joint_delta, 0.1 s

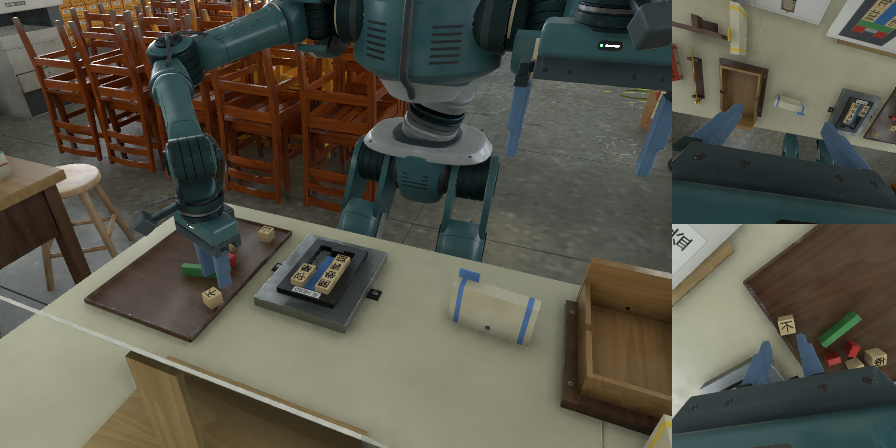R joints 77 35 -93 80 -99 79 -115, 523 -191 66, -1 0 -100, -31 -95 1, 35. L joints 120 49 -106 90 109 -98 39, 482 282 346, 0 0 -100, 0 -100 0, 110. Torso joints 385. Base. Camera 967 240 538, -76 -36 -54, -42 91 -2

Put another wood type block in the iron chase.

R492498499470495487487500
